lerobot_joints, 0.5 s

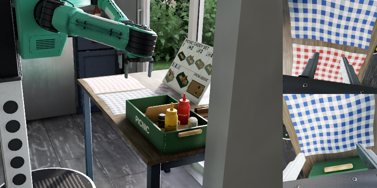R joints 73 57 -85 123 80 -84 -18, 459 -235 162, -4 6 -100, 99 -11 -4, 110. L joints 97 13 -112 104 92 -69 -7, 490 -23 155, -1 1 -100, -99 11 1, 45. Torso joints 703. Base. Camera -270 -1671 630, 44 84 -33, 89 -46 1
{"right_j1.pos": 72.9, "right_j2.pos": 57.2, "right_j3.pos": -85.4, "right_j4.pos": 123.1, "right_j5.pos": 80.1, "right_j6.pos": -84.3, "right_j7.pos": -18.0, "right_grip.pos": 100, "left_j1.pos": 96.9, "left_j2.pos": 12.6, "left_j3.pos": -112.5, "left_j4.pos": 103.6, "left_j5.pos": 92.1, "left_j6.pos": -68.7, "left_j7.pos": -7.2, "left_grip.pos": 41, "t1.pos": 703.3, "forward.pos": 0.0, "left.pos": 0.0, "turn_left.pos": 0.0}

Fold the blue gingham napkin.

{"right_j1.pos": 77.5, "right_j2.pos": 57.8, "right_j3.pos": -91.3, "right_j4.pos": 123.3, "right_j5.pos": 78.3, "right_j6.pos": -83.3, "right_j7.pos": -17.5, "right_grip.pos": 100, "left_j1.pos": 96.9, "left_j2.pos": 12.6, "left_j3.pos": -112.5, "left_j4.pos": 103.6, "left_j5.pos": 92.2, "left_j6.pos": -68.7, "left_j7.pos": -7.2, "left_grip.pos": 41, "t1.pos": 702.8, "forward.pos": 0.0, "left.pos": 0.1, "turn_left.pos": 0.0}
